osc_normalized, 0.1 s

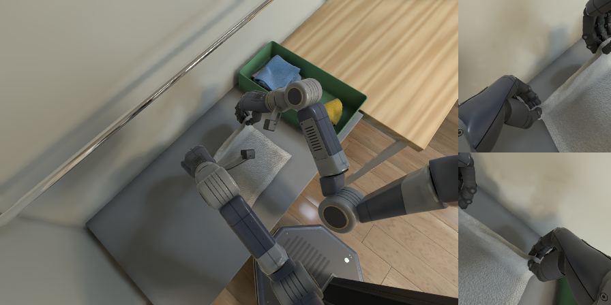R 562 -154 84, 6 11 -99, 98 17 8, 3, tips 16 41 122, 21 59 125, 4 59 124, -12 55 122, -27 57 109. L 552 37 86, 6 -11 -99, -98 18 -8, 2, tips 16 -41 123, 21 -58 125, 4 -57 125, -13 -53 122, -27 -55 109. Camera 315 171 775, 28 -28 -92, -74 -67 -3

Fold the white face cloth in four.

[-0.062, -0.005, 0.015, 0.002, -0.013, 0.000, 1.00, 0.000, 0.000, 0.000, 0.000, 0.000, 0.000, 0.000, 0.000, 0.000, 0.000, 0.000, 0.000, 0.000, 0.000, 0.000, -0.064, -0.007, 0.015, -0.003, -0.012, -0.001, 1.00, 0.000, 0.000, 0.000, 0.000, 0.000, 0.000, 0.000, 0.000, 0.000, 0.000, 0.000, 0.000, 0.000, 0.000, 0.000]
